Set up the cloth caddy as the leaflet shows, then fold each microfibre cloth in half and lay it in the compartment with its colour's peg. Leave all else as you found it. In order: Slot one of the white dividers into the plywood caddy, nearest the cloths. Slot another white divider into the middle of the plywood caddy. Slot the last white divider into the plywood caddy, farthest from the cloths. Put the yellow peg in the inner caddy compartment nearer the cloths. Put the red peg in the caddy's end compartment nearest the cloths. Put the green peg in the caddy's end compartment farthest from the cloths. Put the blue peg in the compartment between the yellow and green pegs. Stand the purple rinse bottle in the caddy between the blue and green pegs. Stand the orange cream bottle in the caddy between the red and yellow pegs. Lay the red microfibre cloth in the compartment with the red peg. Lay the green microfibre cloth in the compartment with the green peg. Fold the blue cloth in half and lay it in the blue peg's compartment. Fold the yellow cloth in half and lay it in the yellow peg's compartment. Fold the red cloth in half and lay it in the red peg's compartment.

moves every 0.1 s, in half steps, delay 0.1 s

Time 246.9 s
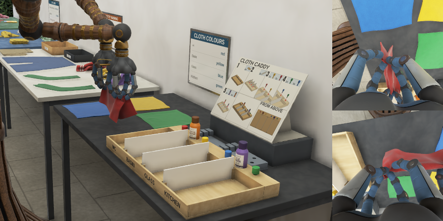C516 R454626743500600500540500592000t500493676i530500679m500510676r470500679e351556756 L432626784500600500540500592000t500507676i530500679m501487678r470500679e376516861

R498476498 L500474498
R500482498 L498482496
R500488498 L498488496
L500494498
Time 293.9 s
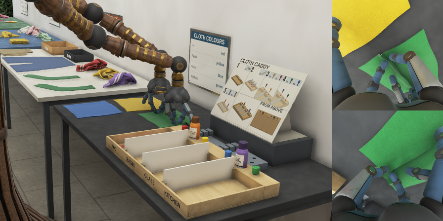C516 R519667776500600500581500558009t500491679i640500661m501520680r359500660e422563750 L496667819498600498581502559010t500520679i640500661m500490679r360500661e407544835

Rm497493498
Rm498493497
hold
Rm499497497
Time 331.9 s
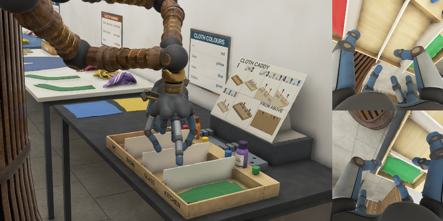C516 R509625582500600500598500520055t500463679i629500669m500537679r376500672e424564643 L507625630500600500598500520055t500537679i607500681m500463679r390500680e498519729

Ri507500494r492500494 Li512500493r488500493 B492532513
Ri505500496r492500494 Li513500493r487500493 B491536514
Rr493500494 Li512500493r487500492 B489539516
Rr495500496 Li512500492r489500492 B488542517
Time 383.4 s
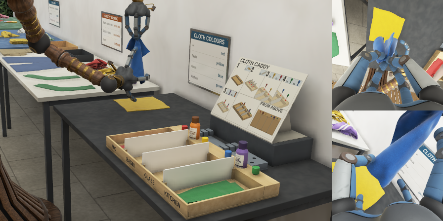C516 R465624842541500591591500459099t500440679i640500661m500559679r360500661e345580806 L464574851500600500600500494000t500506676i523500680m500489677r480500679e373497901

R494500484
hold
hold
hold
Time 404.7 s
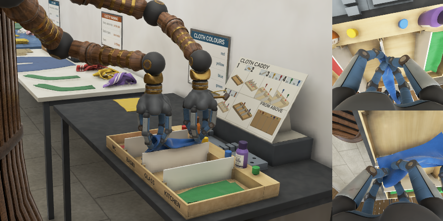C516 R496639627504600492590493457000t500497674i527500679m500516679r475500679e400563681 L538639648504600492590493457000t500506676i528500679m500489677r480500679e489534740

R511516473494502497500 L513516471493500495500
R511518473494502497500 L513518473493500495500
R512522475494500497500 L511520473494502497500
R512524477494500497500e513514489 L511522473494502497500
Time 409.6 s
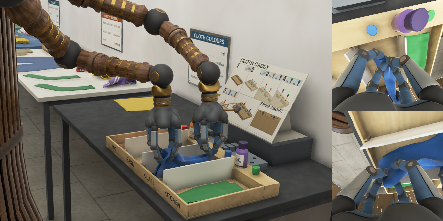C516 R504645612507599485588487454000t500497674i527500679m500516679r475500679e409570675 L547645630508598483588485454000t500506676i528500679m500489677r480500679e491540727

R491458511506498503500e515472515 L489456513509500505500
R489458513506498503500 L489456513506498503500
R489458513504500504500 L489458513506498503500
R489458513504500504500 L491456515508498503500
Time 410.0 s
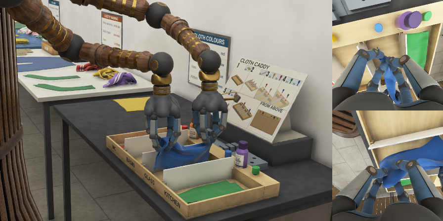C516 R502635615504600491589492454000t500497674i527500679m500516679r475500679e411564678 L545635634505599488588490454000t500506676i528500679m500489677r480500679e492534729

R489458513506498501500 L489456513508500503500e506470501
R489460513506498501500 L489456513506500503500e506466503
R489458513504498504500 L489458511506498503500
R489458513504498504500 L489456513506498503500
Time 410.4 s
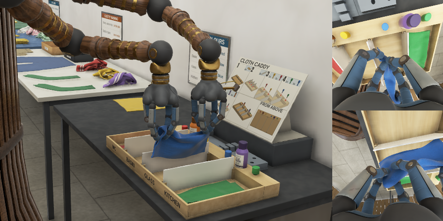C516 R501626619503600495589495455000t500497674i527500679m500516679r475500679e412559681 L543626638503600493589494455000t500506676i528500679m500489677r480500679e493527731

R489460513504500504500 L489458515506498503500
R487462515504500504500 L488460517506498503500
R484470522504498502500 L482468524506498503500
R480476526504498502500 L479476530
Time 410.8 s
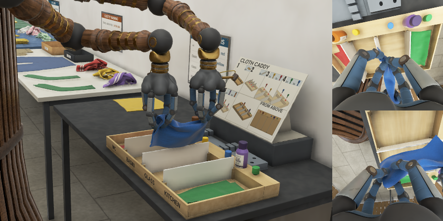C516 R499618622501600498589498455000t500497674i527500679m500516679r475500679e412554683 L541618641502600497590497456000t500506676i528500679m500489677r480500679e494521733

R479486530502498502500e483484512 L477486534502498502500e493486529
R479496532500498500500e477488510 L478494538
R479500532500498500500 L476498539502498502500
R479500532500498500500 L475498537
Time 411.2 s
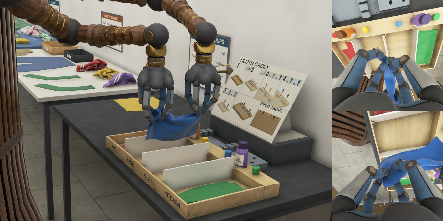C516 R494614629500600500590500457000t500497674i527500679m500516679r475500679e406551686 L537614650500600500590500457000t500506676i528500679m500489677r480500679e492518740

R479502532500496500500 L477502536500498500500
R479508528 L477508534
R484522522 L482522526500498502500
R489536513 L487536515
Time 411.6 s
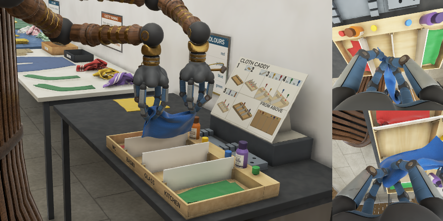C516 R490615637500600499591499459000t500497674i527500679m500516679r475500679e399551688 L532614658500600500591500458000t500506676i528500679m500489677r480500679e488518749

R494542505 L493544507e498522498
R496544500 L496544502e499522494
R496544500502500500500 L498544500e498524496
R496542498 L498544496
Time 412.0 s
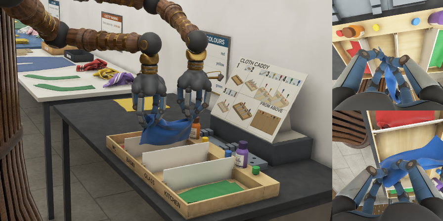C516 R489624639500600499591500459000t500497674i527500679m500516679r475500679e395554687 L530624661499600500591501459000t500506676i528500679m500489677r480500679e487523750

R503538490504500502500 L503538488
R510534477506500501500 L508532479
R517526466506502503500 L515526468502502498500
R520518462508502503500 L518518460
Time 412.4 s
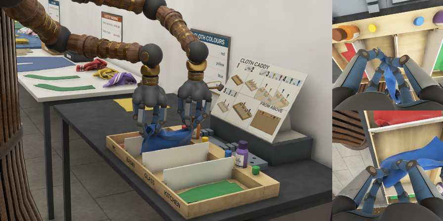C516 R490633637499600502591502459000t500497674i527500679m500516679r475500679e398558684 L531633659499600500591501459000t500506676i528500679m500489677r480500679e488529747

R520516460510502503500e565502486 L518514460500502498500
R518516462511502505500 L516516462498502498500
R519518464513502507500 L516516462498504498500e506514463
R519520464515504507500 L519516464498504498500e508510459
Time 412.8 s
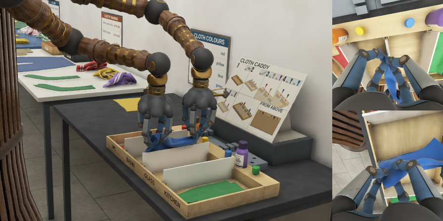C516 R494637630496600508590507458000t500497674i527500679m500516679r475500679e411559681 L535637652500600501591501458000t500506676i528500679m500489677r480500679e490532738

R517522466517504506500 L519520464496504496500
R517524468515504507500 L515524464494504497500
R514528475513504505500 L513526467491502495500
R510532483510502503500 L511528473491502493500
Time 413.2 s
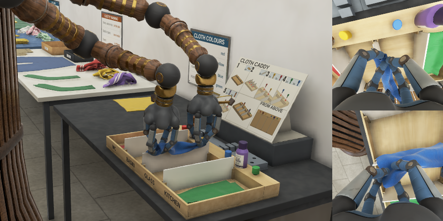C516 R499643623490597521588518457000t500497675i527500679m500516679r475500679e426561674 L540642643501600497589498455000t500506676i528500679m500489677r480500679e491536730

R507532489506502501500 L508528477489502495500
R503528492 L506524481489502495500
R501518494502502500500 L505516487493502495500
R500510496 L501510492496500496500
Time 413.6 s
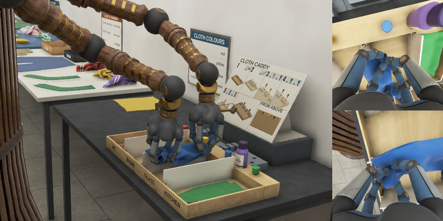C516 R501650620488596526587522456000t500497675i527500679m500516679r475500679e432563670 L543649637504599490588492454000t500506676i528500679m500489677r480500679e490541728

hold
R498500498 L498500498
hold
hold
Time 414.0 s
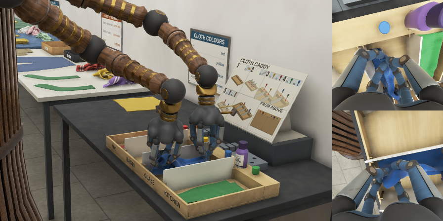C516 R501652620488596527587523456000t500497675i527500679m500516679r475500679e433564669 L544650636505599488588490454000t500506676i528500679m500489677r480500679e490543728

hold
R498500498
L498500496498502498500
R500502496
R499502494 L500502496498500498500
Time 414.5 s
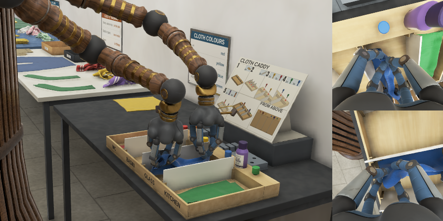C516 R501652620488596526587523456000t500497675i527500679m500516679r475500679e433564669 L544651636506599487588489453000t500506676i528500679m500489677r480500679e489543729

R501504494 L501506492496500498500
R501504494498500498500 L503508492
R501504494 L503506492498500498500
R501504494498500498500 L501504492498500498500
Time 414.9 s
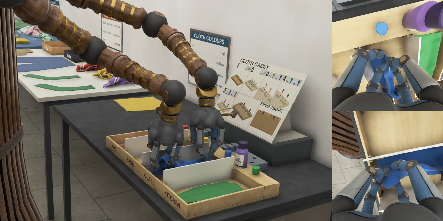C516 R502653619489596525587522456000t500497675i527500679m500516679r475500679e433565668 L545652635507599485588487453000t500506676i528500679m500489677r480500679e489545729

R501504494 L501506492498500498500
R501504494498500498500 L501506492496500498500e501504490
R501506492496500498500 L501506492e499504492
R501506494 L501504492498500498500
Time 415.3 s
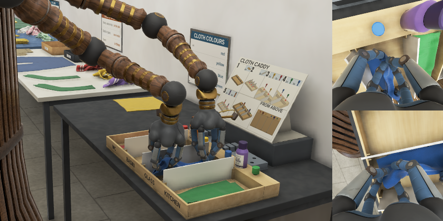C516 R503654617490597524587520455000t500497675i527500679m500516679r475500679e433565668 L545654633507598482587485454000t500506676i528500679m500489677r480500679e489545728

R501506494498500498500 L501506492498500498500
R501504492496500498500 L503506492496500498500
R501504492496500498500 L501506490496500498500
R501504494496500496500 L501506492498500496500
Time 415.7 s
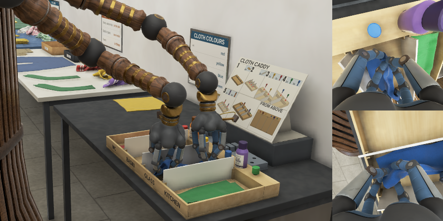C516 R504656616490597521587519455000t500497675i527500679m500516679r475500679e432567667 L546655632508598480587484454000t500506676i528500679m500489677r480500679e488547727

R501506492496500496500 L501506492498500496500
R503506492494500497500 L501504492496500498500
R503504492494500497500 L501504492496500498500
R503504492494500497500 L501504492496500498500
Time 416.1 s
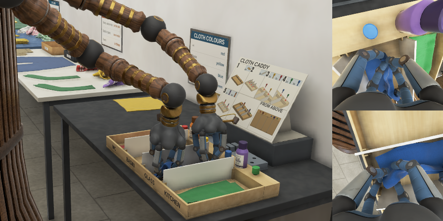C516 R505658615493598517588515454000t500497675i527500679m500516679r475500679e430568667 L547657630510597478587481454000t500506676i528500679m500489677r480500679e488549727

R503504492494500497500 L501504492496500498500
R501504492494500497500 L501504492
R501504492 L501504494498498498500
R499502494498500498500 L499502494
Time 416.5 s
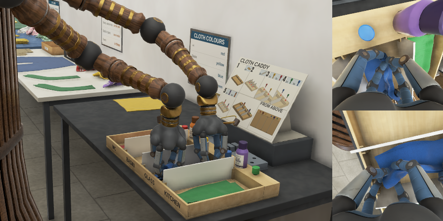C516 R506659613495599512588510454000t500497675i527500679m500516679r475500679e428569667 L548658628510596475587479455000t500506676i528500679m500489677r480500679e487550726

R500500496 L500500496498500498500
hold
hold
hold
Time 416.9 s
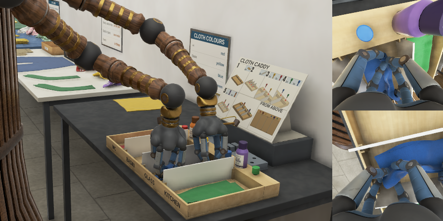C516 R506659612495599512588510453000t500497675i527500679m500516679r475500679e428570667 L548659628511596474587478456000t500506676i528500679m500489677r480500679e487551726

Rt500491501i506500499m500506500
hold
Rt500490502
Rt500489504i507500501m500506501
hold
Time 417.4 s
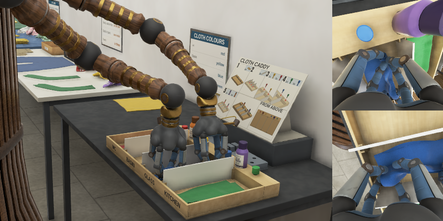C516 R506659612495599512588510453014t500488676i533500678m500521678r475500679e428570667 L548659628511596474587478456000t500506676i528500679m500489677r480500679e487551726

hold
hold
Rm500501500
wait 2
Lt500513503m500493501r493500500
hold
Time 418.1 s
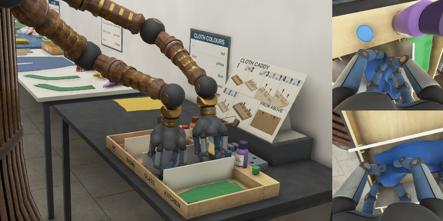C516 R506659612495599512588510453024t500481679i537500679m500525679r475500679e428570667 L548659628511596474587478456000t500506676i528500679m500489677r480500679e487551726

Lt500513503r493500500
Lm500493500
Lt500502500m500493500
Lm500492501
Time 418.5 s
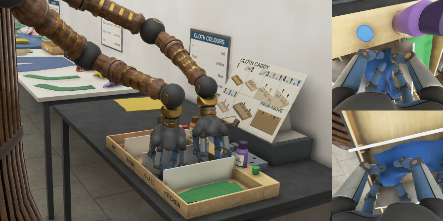C516 R506659612495599512588510453024t500481679i537500679m500525679r475500679e428570667 L548659628511596474587478456018t500519679i528500679m500482678r473500679e487551726

Lm500492502
hold
hold
hold
R498498498498500500500 L498498498502500500500
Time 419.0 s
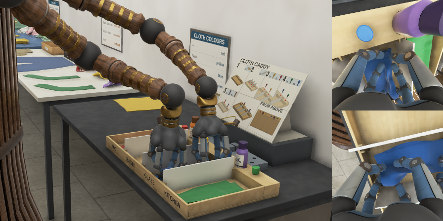C516 R506659612495599512588510453024t500481679i537500679m500525679r475500679e428570667 L548659628511596474587478456027t500520679i528500679m500473679r473500679e487551726

R498496498 L498496498
R498494498 L498492498502500502500
R498490498498500500500 L498488498
R498488498 L498488496
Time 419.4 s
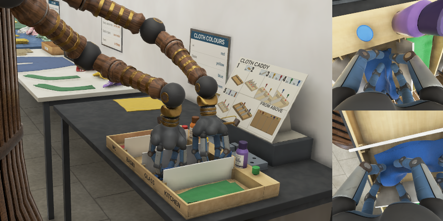C516 R506659612495599511588509453024t500481679i537500679m500525679r475500679e428570667 L548658628511596475587478455028t500520679i528500679m500473679r473500679e487551726

R498488498498500498500e506490503 L498488496
R498488498e506490503 L498488498
R498488500e504496502 L498486498
R498488498 L498486498
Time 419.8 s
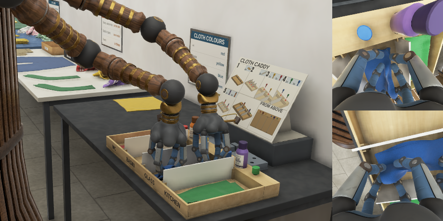C516 R506656612496599509588508453024t500481679i537500679m500525679r475500679e427568669 L548656627511596475587479455028t500520679i528500679m500473679r473500679e487549726

R498486498498502498500 L498488498502500500500
R500486498 L498488498
R498488498498500500500 L498486496
R498488498 L498486498
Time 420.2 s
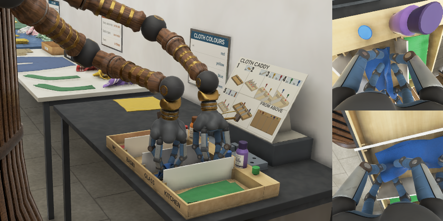C516 R506654612497600508588507452024t500481679i537500679m500525679r475500679e427567670 L548654627511596476587479455028t500520679i528500679m500473679r473500679e488548726

R500488498 L498488498
R500488498498500498500 L498490498e505492493
R498488498 L498488496
R498488498 L498486496
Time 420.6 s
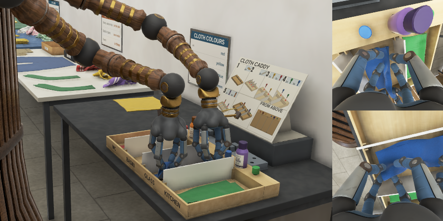C516 R506651612497600507588506452025t500481679i537500679m500525679r475500679e426567670 L549651627511597476587479455028t500520679i528500679m500473679r473500679e489546727

R498488498498500498500 L498486498
R498488498 L498488498
R498488498 L498488498502500500500
R498490496498500500500 L500488498
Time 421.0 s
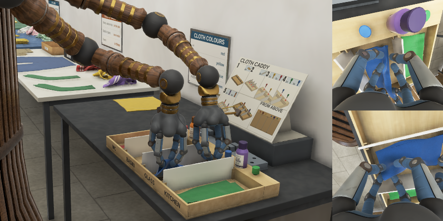C516 R506648612498600505588505452025t500481679i537500679m500525679r475500679e425566671 L548648627511596476587479455028t500520679i528500679m500473679r473500679e489545727

R498492496 L500492496
L498496498
hold
hold
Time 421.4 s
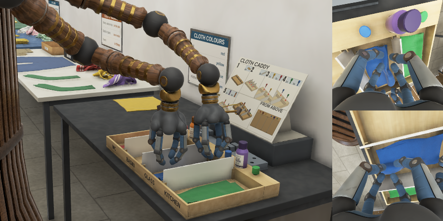C516 R506647612497600504588504452025t500481679i537500679m500525679r475500679e425566672 L549647627511597477587480455028t500520679i528500679m500473679r473500679e489544727

hold
hold
hold
R498492498498500498500 L498490498502500502500
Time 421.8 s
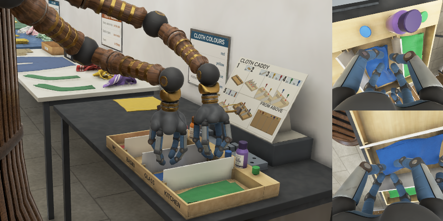C516 R506647612497600504588504452025t500481679i537500679m500525679r475500679e425566672 L549647627511597477587480455028t500520679i528500679m500473679r473500679e489544727

R498482498496500496500 L496480500506500503500
R496468496496498496500 L496468502508500503500
R496454496498496498500 L496454504509498505500
R498444496498496498500e511480509 L497442506511496505500e513460485
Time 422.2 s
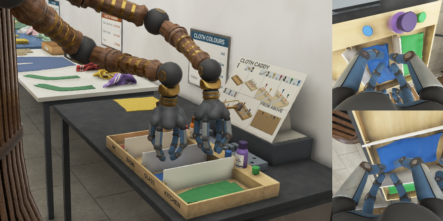C516 R506643612499600502588501453025t500481679i537500679m500525679r475500679e423566673 L548643628509598480587483454028t500520679i528500679m500473679r473500679e491541726

R498440496498494498500 L495438509511494505500e515456488
R501442494498490498500 L497440514511492505500e510464495
R509448493498488500500 L501446526511488507500e506466501
R522460496498486500500 L500460538509484507500e505472508
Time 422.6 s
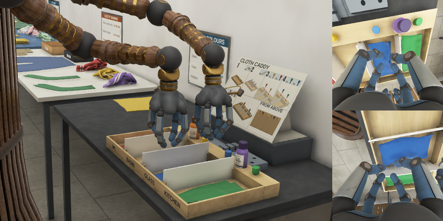C516 R506630611501600500591499458025t500481679i537500679m500525679r475500679e423562675 L548630631506599488590489458028t500520679i528500679m500473679r473500679e493532726

R530474499498484498500 L500474546509484505500
R536484502498482496500 L501484552511482505500
R542490502498480498500 L501488554510480503500
R544492502500480500500 L497492551506480503500
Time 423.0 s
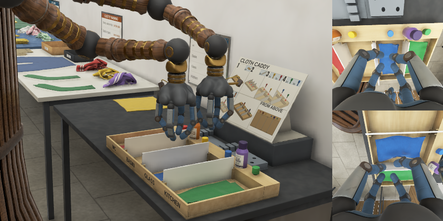C516 R515624611502600498596497471025t500481679i537500679m500525679r475500679e428561674 L549624643503600496596496471028t500520679i528500679m500473679r473500679e493526730

R547494503500478500500 L495494551502480502500e493492533
R549494507502478500500 L493494547502480502500
R549492509502478500500 L493492547502478502500
R551492511502478500500e544486480 L490492543502478502500
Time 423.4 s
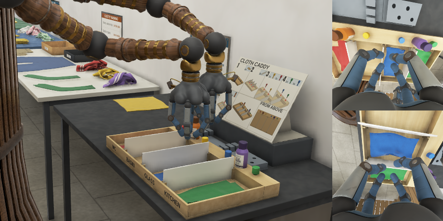C516 R524623612501600499599499485025t500481679i537500679m500525679r475500679e436560670 L548623653502600498599498485028t500520679i528500679m500473679r473500679e492524738

R552494513502478500500e544484480 L488492539502478502500
R550494515502480500500e540486480 L487494533502480504500
R542494514502484500500 L491494527500484504500
R529494509502490498500 L492494517500490502500
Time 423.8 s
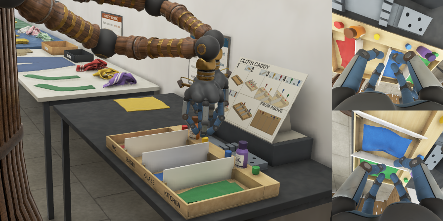C516 R536621616500600500600500502025t500481679i537500679m500525679r475500679e444557666 L546621663500600500600500502028t500520679i528500679m500473679r473500679e489524746

R515496505500494498500 L493496509500494500500
R504498502 L496498502502496500500
hold
hold
